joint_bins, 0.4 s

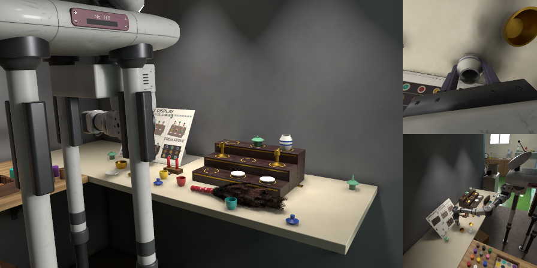R joints -80 84 91 69 95 87 159, 683 449 34, 0 0 -100, -53 85 0, 49. Torso joints 640. Base. Camera -444 -776 485, 78 59 -20, 60 -80 -2

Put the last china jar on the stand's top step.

127 133 125 132 124 133 127 91 128 128 128 128
